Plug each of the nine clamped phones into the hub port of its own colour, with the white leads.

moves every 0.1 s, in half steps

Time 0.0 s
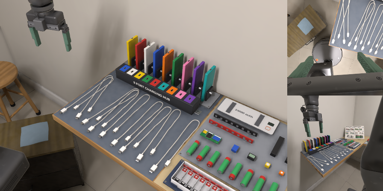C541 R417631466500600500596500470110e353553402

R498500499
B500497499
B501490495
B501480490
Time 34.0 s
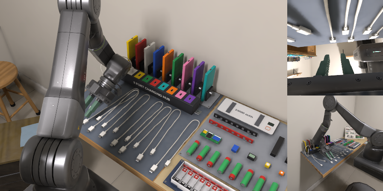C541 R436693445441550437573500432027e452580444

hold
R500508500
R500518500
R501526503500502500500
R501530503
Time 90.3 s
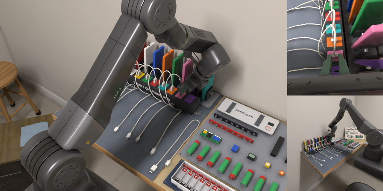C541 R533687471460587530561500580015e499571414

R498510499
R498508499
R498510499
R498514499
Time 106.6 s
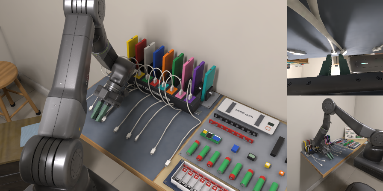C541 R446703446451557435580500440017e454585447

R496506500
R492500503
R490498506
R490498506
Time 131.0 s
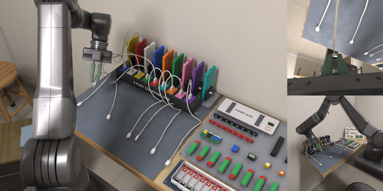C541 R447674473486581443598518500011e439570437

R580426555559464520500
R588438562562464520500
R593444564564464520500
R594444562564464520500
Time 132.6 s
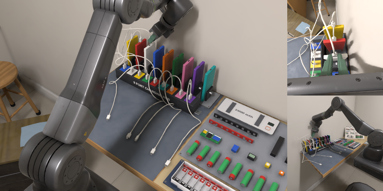C541 R502661524454582535561500580011e479575432

R498506499
hold
hold
hold
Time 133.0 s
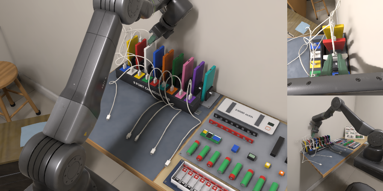C541 R502662524454582535561500579011e479576433

hold
hold
R497498496
hold
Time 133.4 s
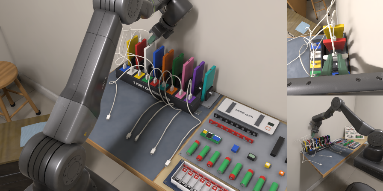C541 R502662524454582535561500580011e479576432

hold
hold
hold
hold
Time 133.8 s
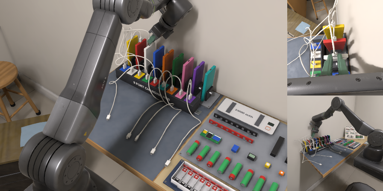C541 R502662524454582535561500580011e479576432

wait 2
R500504500
R500510500
R500512500
R501510498
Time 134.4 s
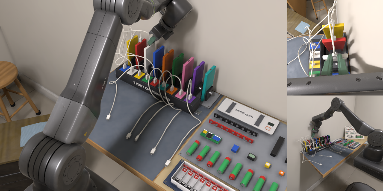C541 R502663524454582535561500580011e479577433

R499508497
R499510497
R498514499
R498520499
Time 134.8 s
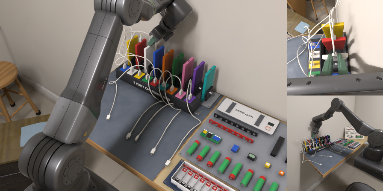C541 R502664524454582535561500579011e480577434

R498524499
R498526499
R498522499
hold
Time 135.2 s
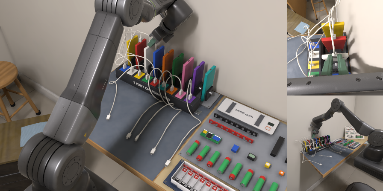C541 R502666524453581536561499580011e480578434

hold
R498510499
R498502499497500496512
R498500499
hold
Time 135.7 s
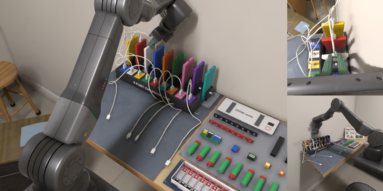C541 R502666524454582535560500580011e480578434

hold
hold
hold
R500494496
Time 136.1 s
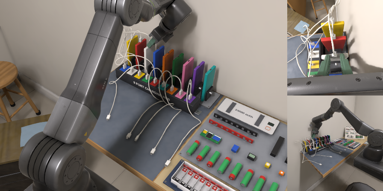C541 R502666524455582535561500580023e479577434

R506484487
R509474478
R500464455
R479456434496502500500
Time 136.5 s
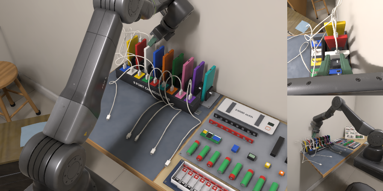C541 R503662521455582535560499580023e479573430

R454454412482512496500
R433460402467520490500
R417468401451528487500
R409478404441536484500
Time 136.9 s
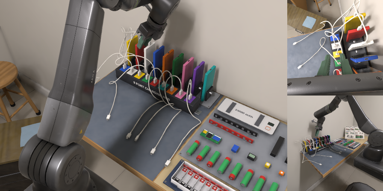C541 R490653500463590522571512569023e467556417

R399498416436540481500
R390516430434540480500
R385534448433538482500
R382544459435540483500
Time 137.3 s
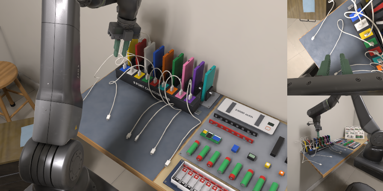C541 R468655485478596486589526537023e452553418

R382550464436540481500
R382550464436538481500
R386554464435538483500
R393562464436540484500
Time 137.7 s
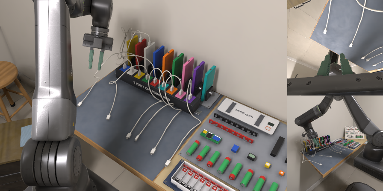C541 R443666478481584448598521498023e440565432

R410580464439540483500
R432592466443536485500
R456590471458526490500
R475576479476516495500
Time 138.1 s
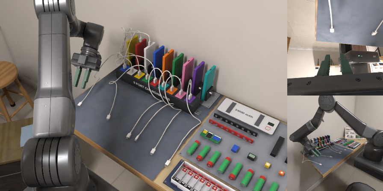C541 R428685472474560425595502469023e434585448

R487554482
R493536487498502499500
R496516494
hold
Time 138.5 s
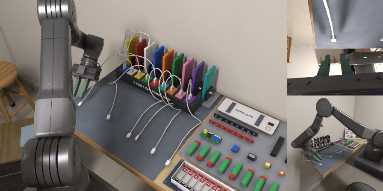C541 R426693469472557423594500466023e433591451

hold
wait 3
R502500496
hold
hold
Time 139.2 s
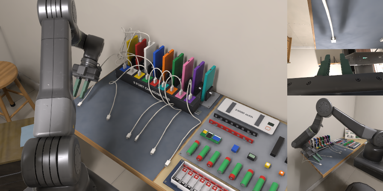C541 R426694469472557423594500466023e433591451

R501498498
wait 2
R501506498500502500500
R501516498
R500526500
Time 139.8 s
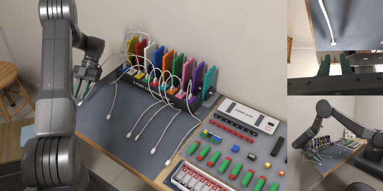C541 R426696469471557423594500465023e433593452

R500530500502502501500
R501530498
R501526498
R499518497500500500500
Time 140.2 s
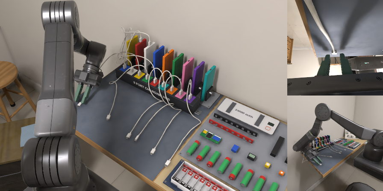C541 R426702470470558424593500464023e433597454

R499510497
R501504498
hold
hold
R499498497500500500477
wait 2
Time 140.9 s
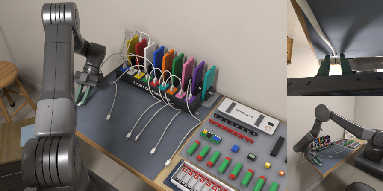C541 R426703470470557424593500464023e433599454

hold
hold
hold
hold
hold
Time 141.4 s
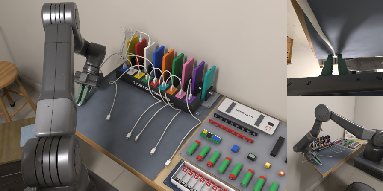C541 R426703470470557424593500464011e433599454

R503484499
R505464503502500501500
R506440505506498501500
R510422507512492504500
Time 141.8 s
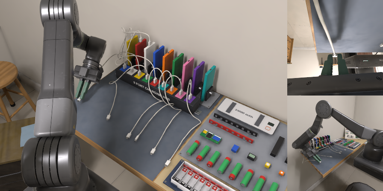C541 R427695471471559425594502465011e434593452

R519404512528482507500
R534396517541474512500
R556400523551468514500
R580416528553466515500
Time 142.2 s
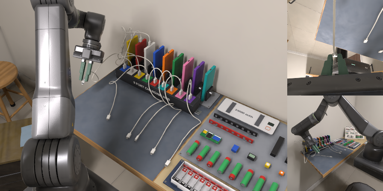C541 R436674476478578442598518487011e436573439

R598434533555466514500
R607446533555466514500
R611452533557464515500
R612454531557464515500
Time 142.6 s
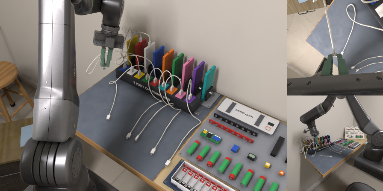C541 R459663483479594472594528522011e446559426

R612456531557466515500
R612454531556466512500
R612456531556466512500
R611458533557466515500
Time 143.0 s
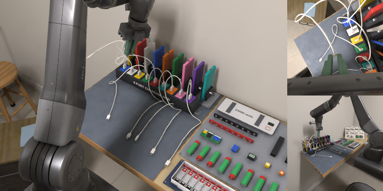C541 R482654491471596505581521554011e458553416

R610464539557464515500
R607476549555466514500
R594498567547470512500
R579520579539476511500
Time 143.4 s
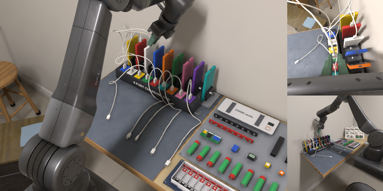C541 R504651503457585531564505577011e474559417

R556534577524486505500
R539538562
R520534541
R509532522500500500500
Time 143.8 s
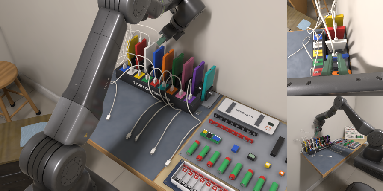C541 R512659515454582535561500579011e483572427

R503522508
R499514502
R498506499
hold
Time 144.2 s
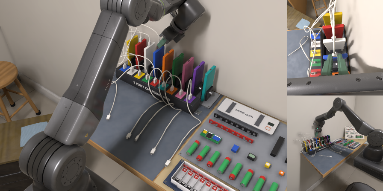C541 R512662516454582535561500579011e484575429

hold
hold
hold
hold
R496498498
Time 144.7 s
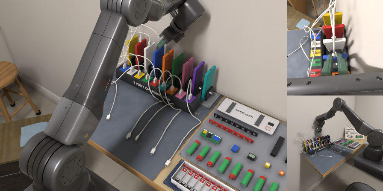C541 R512662516454582535561500579011e484575429

hold
hold
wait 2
R499504497
R500510500
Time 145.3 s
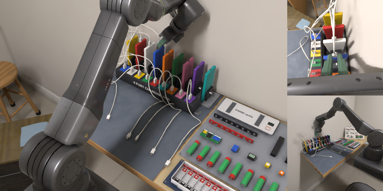C541 R512662516454582535561500579011e484575429

R500510500
R499508497
R499508497
R498510499
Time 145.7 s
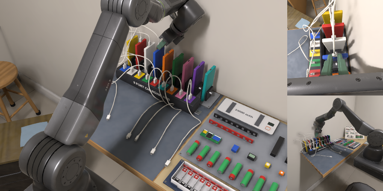C541 R512664516454582535561500579011e485576430

R498516499
R498522499
R498526499
R498528499
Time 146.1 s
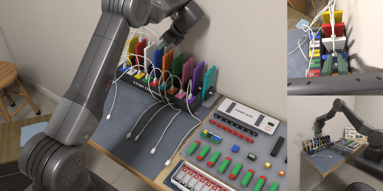C541 R512665516454581536561500580011e485577430

hold
hold
R498510499
R498502499496500498512
